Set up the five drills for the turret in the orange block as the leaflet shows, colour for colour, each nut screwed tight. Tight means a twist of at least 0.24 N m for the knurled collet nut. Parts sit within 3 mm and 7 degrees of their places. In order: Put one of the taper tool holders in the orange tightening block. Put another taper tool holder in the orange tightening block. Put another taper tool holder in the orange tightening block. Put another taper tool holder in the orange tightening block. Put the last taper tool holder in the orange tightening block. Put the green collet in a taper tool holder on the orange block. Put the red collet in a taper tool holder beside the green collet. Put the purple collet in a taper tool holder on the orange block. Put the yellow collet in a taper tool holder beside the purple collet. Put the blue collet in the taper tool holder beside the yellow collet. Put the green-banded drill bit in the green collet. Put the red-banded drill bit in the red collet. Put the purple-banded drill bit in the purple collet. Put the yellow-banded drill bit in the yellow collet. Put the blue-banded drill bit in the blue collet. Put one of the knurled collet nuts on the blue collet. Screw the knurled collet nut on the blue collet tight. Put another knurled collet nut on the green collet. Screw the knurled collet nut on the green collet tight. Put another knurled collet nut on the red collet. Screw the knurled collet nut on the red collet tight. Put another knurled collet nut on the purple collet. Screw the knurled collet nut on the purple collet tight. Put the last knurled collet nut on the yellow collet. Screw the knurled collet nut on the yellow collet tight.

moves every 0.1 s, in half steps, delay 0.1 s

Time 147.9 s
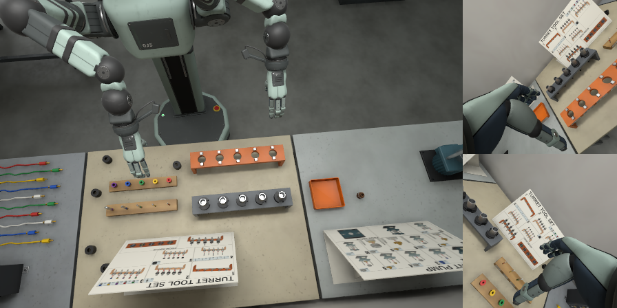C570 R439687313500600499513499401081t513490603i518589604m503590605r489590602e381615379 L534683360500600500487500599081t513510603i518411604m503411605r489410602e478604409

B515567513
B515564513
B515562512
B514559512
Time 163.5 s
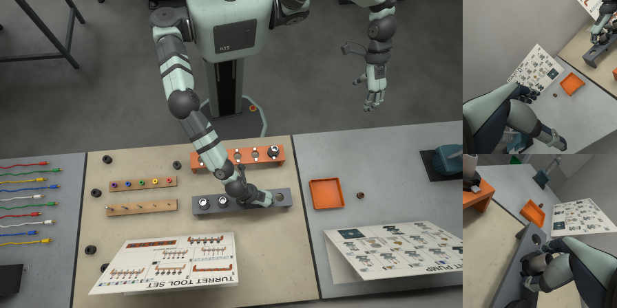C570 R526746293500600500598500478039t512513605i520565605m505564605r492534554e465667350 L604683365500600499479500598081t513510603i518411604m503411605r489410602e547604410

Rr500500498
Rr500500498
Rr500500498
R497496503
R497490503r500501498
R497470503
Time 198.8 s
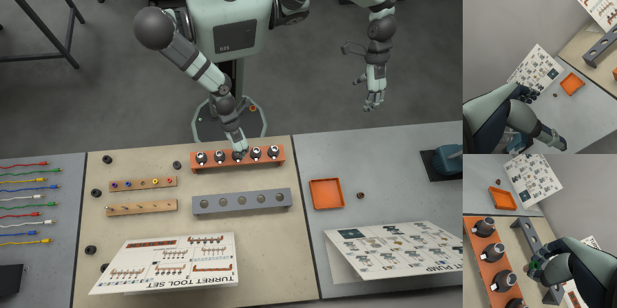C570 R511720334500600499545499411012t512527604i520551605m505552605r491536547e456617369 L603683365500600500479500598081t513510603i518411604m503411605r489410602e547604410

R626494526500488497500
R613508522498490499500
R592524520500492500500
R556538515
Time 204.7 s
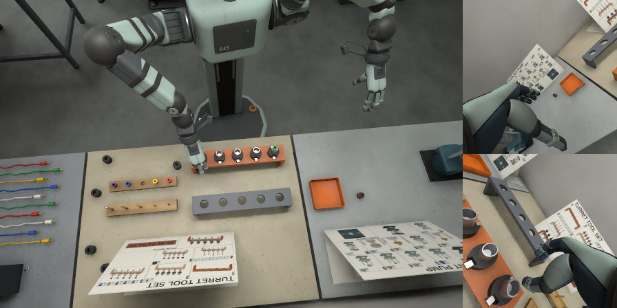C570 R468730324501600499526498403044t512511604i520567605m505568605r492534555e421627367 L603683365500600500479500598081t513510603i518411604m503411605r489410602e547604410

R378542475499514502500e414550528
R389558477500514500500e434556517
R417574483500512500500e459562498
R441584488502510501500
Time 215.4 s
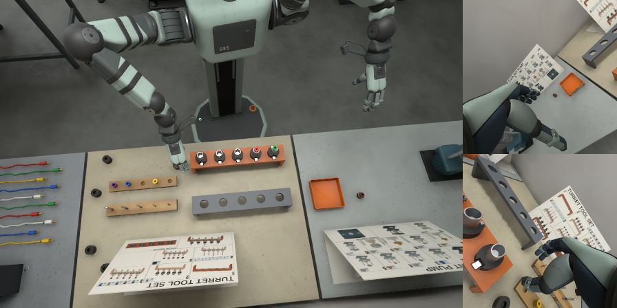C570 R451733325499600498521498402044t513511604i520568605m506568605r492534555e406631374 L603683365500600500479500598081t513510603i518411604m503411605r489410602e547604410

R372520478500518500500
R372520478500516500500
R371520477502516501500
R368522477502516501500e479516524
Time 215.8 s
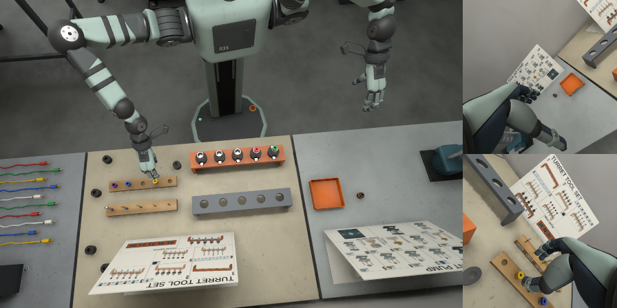C570 R424738320500600498509499400044t513511604i520568605m506568605r492534555e390640386 L603682365500600500479500598081t513510603i518411604m503411605r489410602e547604410

R370524479500516500500e492512506
R372528478500514500500e490526499
R380536479500512500500
R393544483500510500500
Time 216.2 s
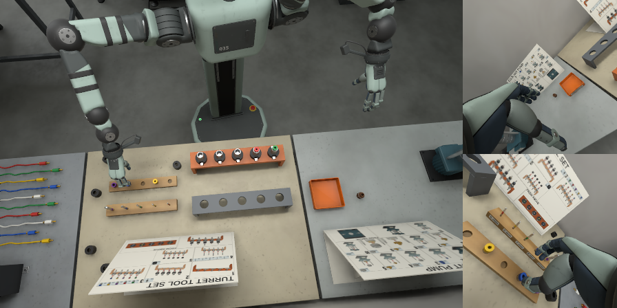C570 R396743315500600500498500400044t513511604i520568605m506568605r492534555e386644389 L603683365500600500479500598081t513510603i518411604m503411605r489410602e547604410

R417548488499508502500
R453546493499506502500
R479534497
R494514500
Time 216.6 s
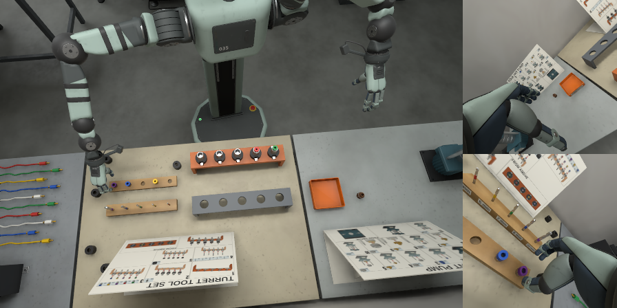C570 R379753312500600500492500400044t513511604i520568605m506568605r492534555e384655387 L603682364500600500479500598081t513510603i518411604m503411605r489410602e547604410

hold
hold
hold
hold
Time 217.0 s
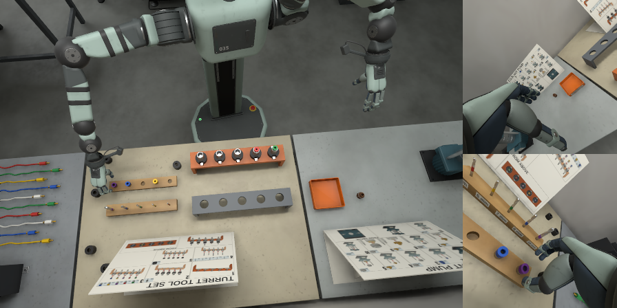C570 R378755312499600500492500400044t513511604i520568605m506568605r492534555e383657387 L603683365500600500479500598081t513510603i518411604m503411605r489410602e547604410

hold
R505496504
hold
hold
hold
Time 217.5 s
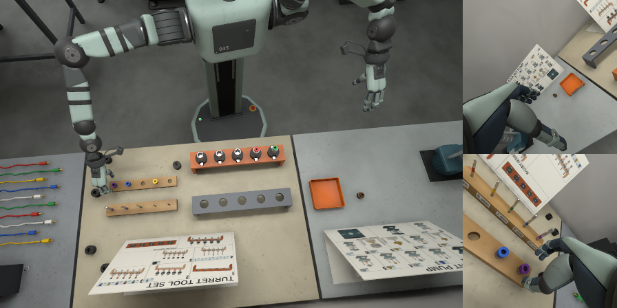C570 R378755312499600500492500400044t513511604i520568605m506568605r492534555e383657387 L603683364500600500479500598081t513510603i518411604m503411605r489410602e547604410

R502508504t500502500i500498500m500498500
R502522504t500505500i500495500m500495500
R500530506t500509500i500491500m500492500
R502528504t500511500i500490500m500490500
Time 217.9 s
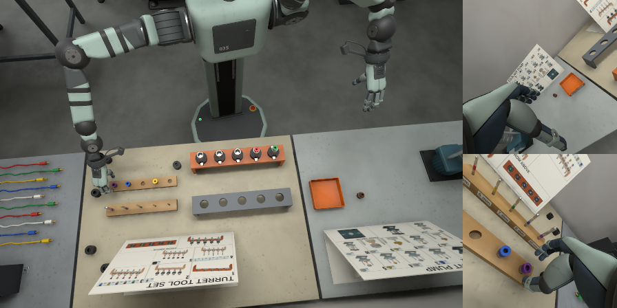C570 R378758313499600500492500400040t513513604i520566605m506566605r492534555e384658386 L603683365500600500479500598081t513510603i518411604m503411605r489410602e547604410

R502520504t500510500i500489500m500489500
R502510501t500509500i500496500m500495500
R502502501t500502500i500495500m500495500
Rt500502500
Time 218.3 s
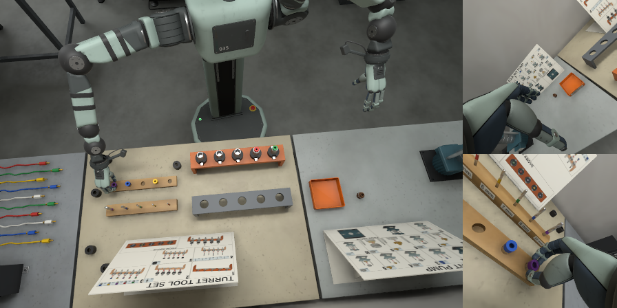C570 R378763313499600500492500400017t513525604i520554605m506554605r492534555e384661384 L603683364500600500479500598081t513510603i518411604m503411605r489410602e547604410

Rt500499500i499499500m499499500
Rt500506498i499498499m499498499r500500499
Rt501512496i499496498m499496497r500500497
Rt501512496i499495498m500495497
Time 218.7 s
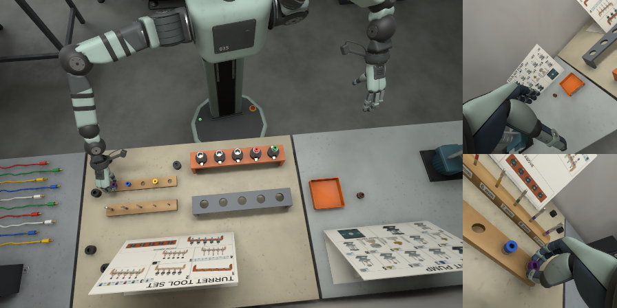C570 R378763313499600500492500400015t513525604i520553605m505553605r492534555e384661384 L603683365500600500479500598081t513510603i518411604m503411605r489410602e547604410

Rt500507498i499496499m500496498
Rm500496499r500500498
Rr500500498
R503494503r500500498
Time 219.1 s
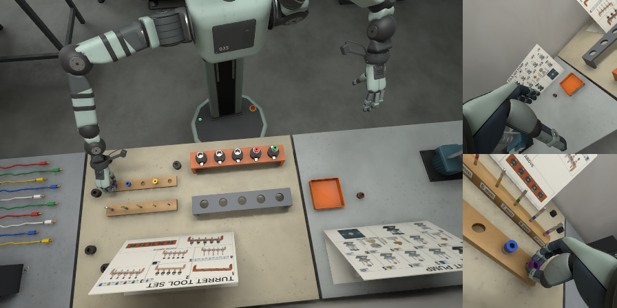C570 R378763313499600500492500400013t513527603i519552605m505553605r492534552e384661384 L603683364500600500479500598081t513510603i518411604m503411605r489410602e547604410

R503476503
R507452504502498501500r500500498e491476522
R536432508500496500500e493458526
R568426517500492500500
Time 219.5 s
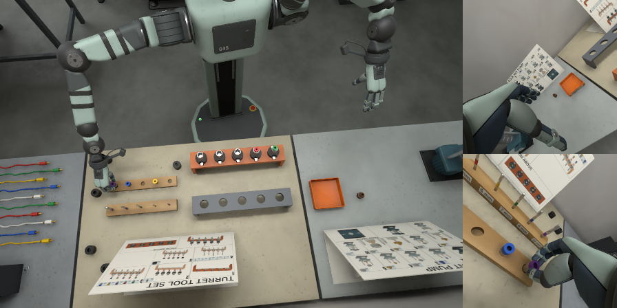C570 R378758313499600500492500400013t513527603i519552605m505553605r492534550e383659387 L603683364500600500479500598081t513510603i518411604m503411605r489410602e547604410

R595430522500490500500t500507498i500496499r500501498
R614440525500486500500t500509498m500495498
R622452528502486501500t500510497i499495498m500494498e536434481
R628458527500486500500t501511497r500501499
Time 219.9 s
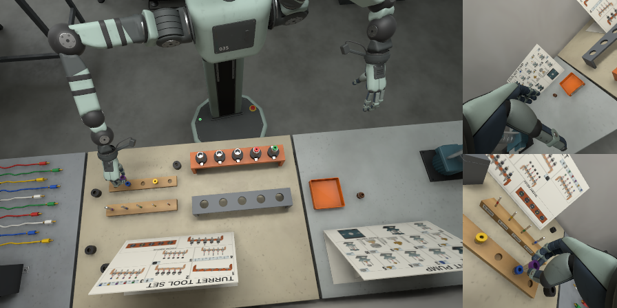C570 R396745316499600500499500400013t513527603i520552605m505553605r492535548e385646389 L603683365500600500479500598081t513510603i518411604m503411605r489410602e547604410

R631462527500484500500i499494499m500493498
R629466528501482498500
R628466530501482498500
R628464527500482500500
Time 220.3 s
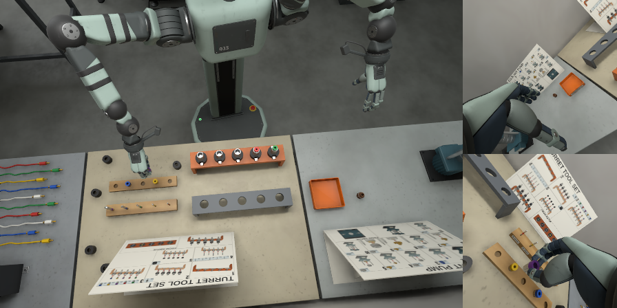C570 R423737321499600500510500401012t512527604i520551605m505552605r492536547e393635384 L603683364500600500479500598081t513510603i518411604m503411605r489410602e547604410

R628464527500482500500e567462457
R629464528500482500500e579462458
R628466527500482500500
R629466528501482498500
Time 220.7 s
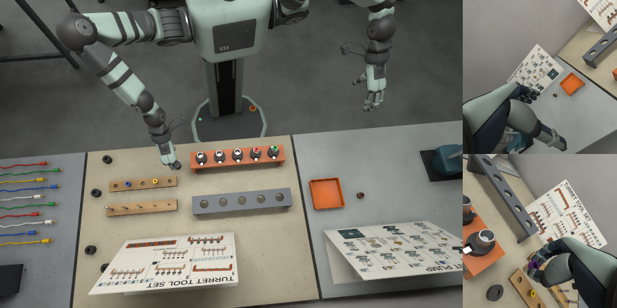C570 R450730326499600499523499403012t512527604i520551605m505552605r492536547e407627376 L603683364500600500479500598081t513510603i518411604m503411605r489410602e547604410

R628466527501484498500
R629466528500484500500
R629470528500486500500
R628478527500488500500
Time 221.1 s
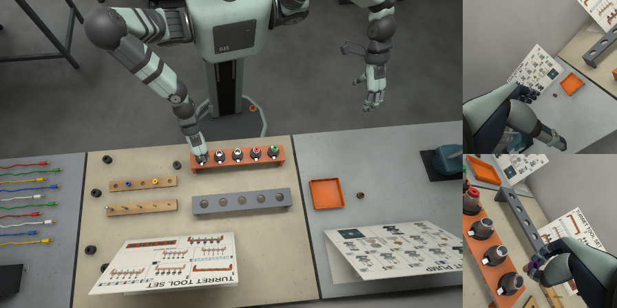C570 R477723332500600500535500406012t512527604i520551605m505552605r492536547e431618371 L603683364500600500479500598081t513510603i518411604m503411605r489410602e547604410

R618494526501490498500e607498493
R598512522500492497500e588514487
R565528514498494499500e567526482
R529538507
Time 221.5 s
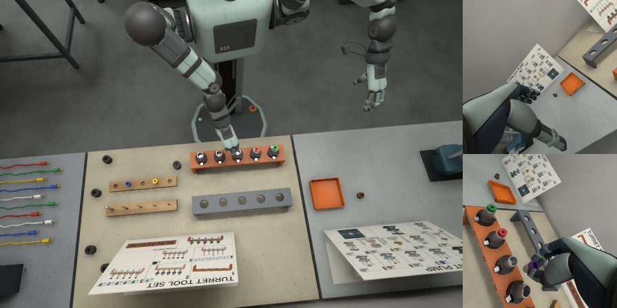C570 R502722337500600500542500409012t512527604i520551605m505552605r492536547e453616370 L604683365500600499479500598081t513510603i518411604m503411605r489410602e547604410

R506528502
hold
R496500502
hold
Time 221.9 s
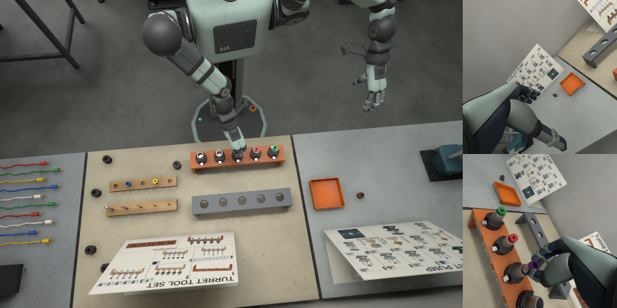C570 R506727337500600499543499410012t512527604i520551605m505552605r492536547e459620367 L604683364500600500479500598081t513510603i518411604m503411605r489410602e547604410

hold
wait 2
R497500500
hold
hold
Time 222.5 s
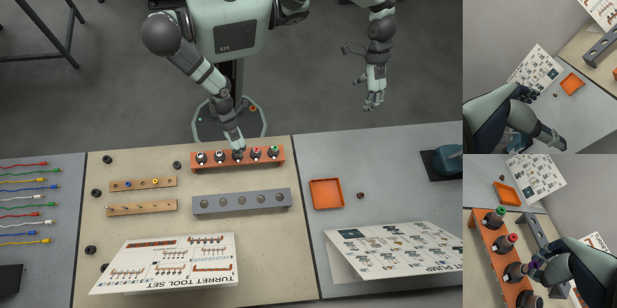C570 R506728337500600499543499410012t512527604i520551605m505552605r492536547e459620367 L604683365500600500479500598081t513510603i518411604m503411605r489410602e547604410

hold
R497500500498500496500
R494502500495500493500
R496510502
R497520503
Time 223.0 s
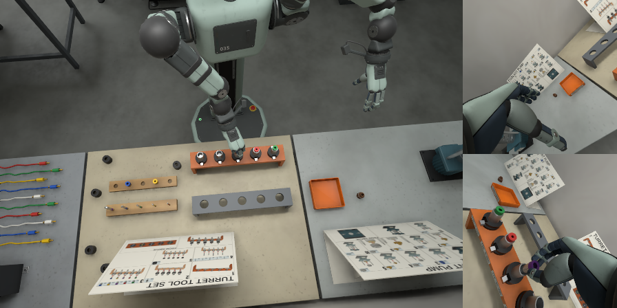C570 R505728337503600497543496410012t512527604i520551605m505552605r492536547e458621366 L604683365500600500479500598081t513510603i518411604m503411605r489410602e547604410

R499524502
R499524502
R499518502
R499512502
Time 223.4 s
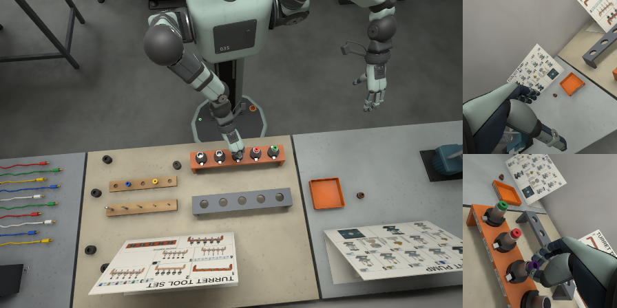C570 R505733337503600497543496410012t512527604i520551605m505552605r492536547e460624364 L604683365500600500479500598081t513510603i518411604m503411605r489410602e547604410

hold
hold
hold
Rt500506499i500497499m500497499
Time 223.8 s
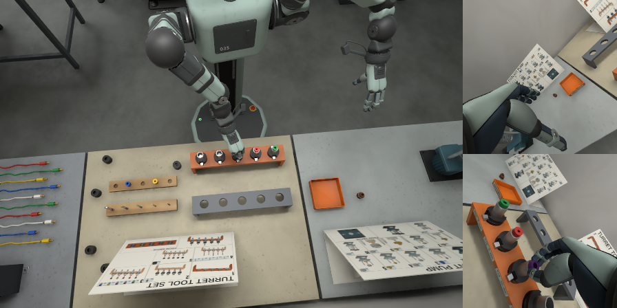C570 R505734337503600497543496410012t512527604i520551605m505552605r492536547e460625363 L604683365500600500479500598081t513510603i518411604m503411605r489410602e547604410

Rt500499500i500499500m500499500
Ri500501500m500501500
hold
Rt500500499i500502500m500501500
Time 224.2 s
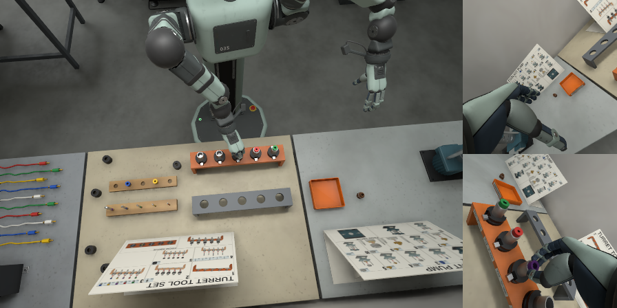C570 R505734337503600497543496410015t512525604i520552606m505553606r492536547e460625363 L604683365500600500479500598081t513510603i518411604m503411605r489410602e547604410

Rt500499500m500501500
Rt500495500i499505500m500506500
Rt500491501i500509500m500509500r500499504
Rt500488501i500511500m500511500
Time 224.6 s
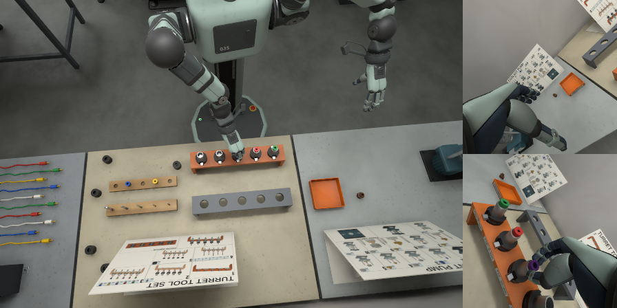C570 R505734337503600497543496410021t512522604i520556606m505557606r492536547e460625363 L603683365500600500479500598081t513510603i518411604m503411605r489410602e547604410

Rt500490501i500510500m500509500r500499504
Rt500494500r500499505
hold
hold
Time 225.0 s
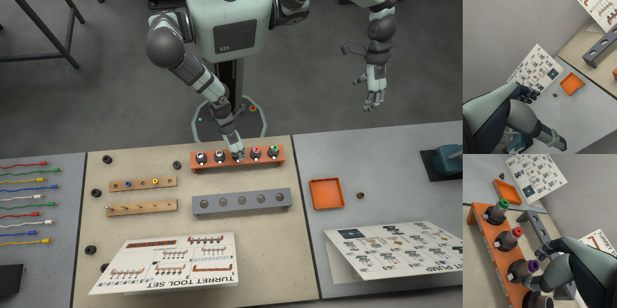C570 R505734337503600497543496410043t512512605i520567606m505567606r492534553e460625363 L603683365500600500479500598081t513510603i518411604m503411605r489410602e547604410

Rr500500502
R499486502r500500501
R496464502500502500500
R476450497500504500500
R445454489500506500500
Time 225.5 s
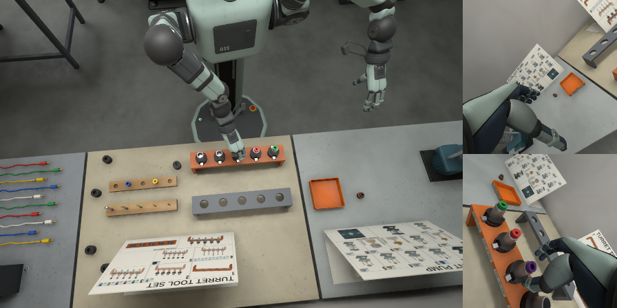C570 R505731337503600497543496410044t512511605i520567606m505568606r492534555e459623365 L604683364500600500479500598081t513510603i518411604m503411605r489410602e547604410

R414474480500508500500
R386494472500512500500
R373510468502516501500
R368520469502518501500
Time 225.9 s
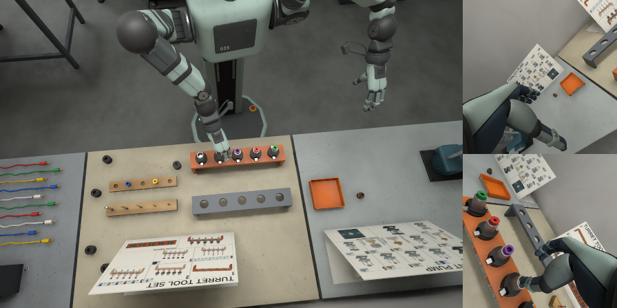C570 R489725333502600497537496407044t512511605i520567606m505568606r492534555e442619367 L604683365500600499479500598081t513510603i518411604m503411605r489410602e547604410

R370526469502518501500
R372528470502518501500e388540516
R372530470502518501500
R369532470502518501500
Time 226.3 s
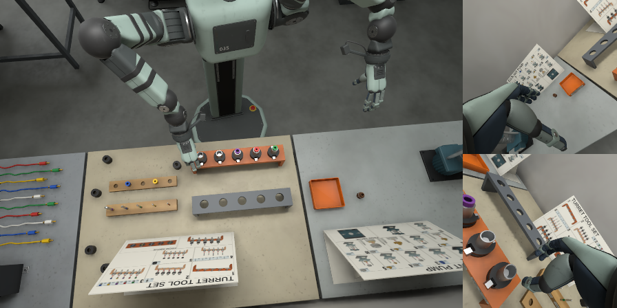C570 R462730326501600498525498403044t512511605i520567606m505568606r492534555e419625370 L603683365500600500479500598081t513510603i518411604m503411605r489410602e547604410

R373538468500518503500
R379546471500516503500
R392558474500514500500
R409568479500512500500
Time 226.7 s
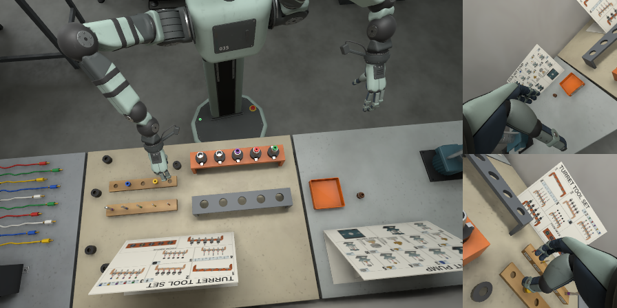C570 R435739319500600499512499401044t512511605i520567606m505568606r492534555e402634375 L603682365500600500479500598081t513510603i518411604m503411605r489410602e547604410

R435568486502510501500
R464560492
R487540499499502502500
R499518502
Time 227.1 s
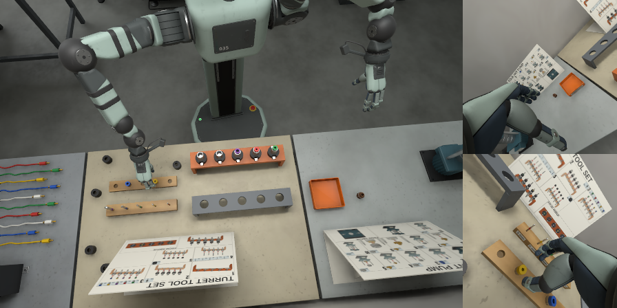C570 R420753316500600501506501400044t512511605i520567606m505568606r492534555e397645373 L603682364500600500479500598081t513510603i518411604m503411605r489410602e547604410

hold
hold
hold
hold
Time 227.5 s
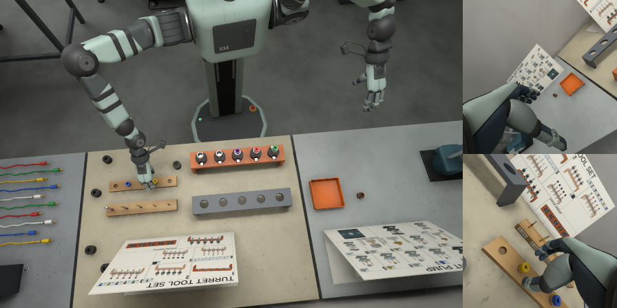C570 R419756316499600500506500400044t512511605i520567606m505568606r492534555e397647372 L603683365500600500479500598081t513510603i518411604m503411605r489410602e547604410

hold
R503496503
hold
R503496503
R503498503
hold
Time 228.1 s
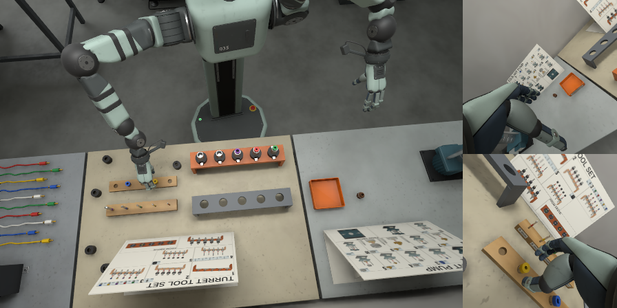C570 R420755316499600500506500400044t512511605i520567606m505568606r492534555e398647372 L603683365500600500479500598081t513510603i518411604m503411605r489410602e547604410

R502500501t500502500i500498500m500498500
R502510501t500505500i500494500m500494500
R502522501498500499500t500509500i500491500m500491500e498524493
R502528501t500511500i500490500m500489500e497532492
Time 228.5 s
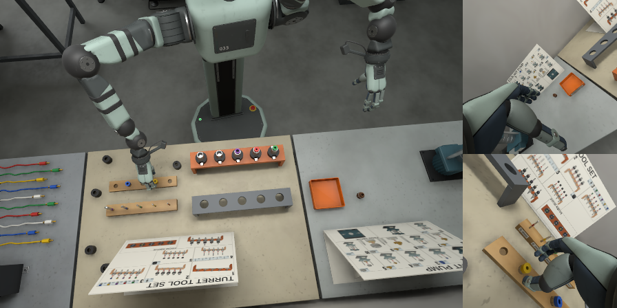C570 R420757316499600500506500400037t512514605i520564606m505564606r492534555e398647371 L603683365500600500479500598081t513510603i518411604m503411605r489410602e547604410

R500528503t500511500i500489500m500489500e502526489
R500520503t500507500i500494500m500494500
R502512501i500495500m500495500
R502504501t500500499i500498499m500498499
